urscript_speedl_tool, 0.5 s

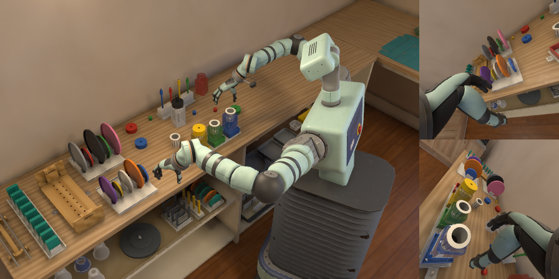R 70 1201 1552, -5 100 0, -98 -4 -19, 71, tips 13 -3 104, 20 81 105, 5 81 105. L -143 1159 1051, 0 100 0, 94 0 -34, 60, tips 13 -3 104, 20 -75 105, 6 -76 105. Base. Camera 1361, 0 68 73, 100 0 0

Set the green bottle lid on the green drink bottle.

speedl(in_tool([-0.150, -0.118, 0.116, 0.05, 0.04, -0.54]), a=5) # right
rq_move(28) # right
set_thumb([0.000, 0.000, 0.000]) # right
set_index([0.000, 0.000, 0.000]) # right
set_middle([0.000, 0.000, 0.000]) # right
speedl(in_tool([0.000, 0.000, 0.000, 0.00, 0.00, 0.00]), a=5) # left
rq_move(64) # left
set_thumb([0.000, 0.000, 0.000]) # left
set_index([0.000, 0.000, 0.000]) # left
set_middle([0.000, 0.000, 0.000]) # left
set_base([0.000, 0.000, 0.000])
